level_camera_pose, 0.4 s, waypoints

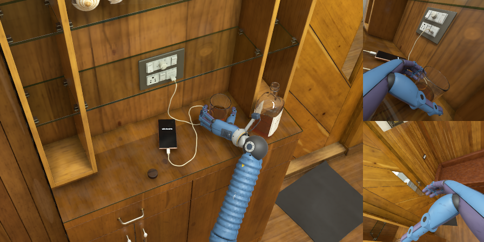R 767 777 763, -59 30 75, 81 27 52, 116, tips 15 -27 139, 23 111 142, 6 111 142, -11 111 137. L 186 1280 1140, -5 26 97, 100 5 4, 90, tips 15 13 143, 23 -93 142, 6 -91 142, -11 -92 137. Camera 1331, 3 76 64, 100 -3 0
R692694441441530575581527552116t500500500i500500500m500500500r500500500 L547820535495526597600505504090t500500500i500500500m500500500r500500500

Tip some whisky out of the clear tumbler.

L547820535495526597600505504069t500493499i500508500m500508500r500508500
